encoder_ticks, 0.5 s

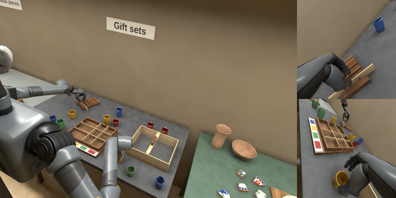R joints -25 55 -4 137 51 -56 -6, 399 -274 891, 0 0 -100, 80 60 0, 55, tips 17 12 124, 27 83 125, 6 83 124, -13 40 66. L joints 44 53 -51 74 66 -35 4, 724 297 891, 12 -3 -99, -92 38 -12, 11, tips 16 -33 124, 25 -61 125, 6 -61 124, -13 -40 67. Torso joints 706. Base. Camera -206 -624 1737, 80 27 -53, 39 -91 12
1761,2677,2006,3603,2633,1408,1978,55,17,12,124,27,83,125,6,83,124,-13,40,66,2549,2651,1468,2886,2797,1647,2091,11,16,-33,124,25,-61,125,6,-61,124,-13,-40,67,706,0,0,2048

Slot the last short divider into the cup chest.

1762,2676,2004,3601,2631,1408,1979,60,17,8,123,27,85,125,6,85,124,-13,40,67,2547,2633,1463,2859,2794,1660,2085,12,17,-33,123,25,-60,125,6,-61,124,-13,-40,67,706,0,0,2048
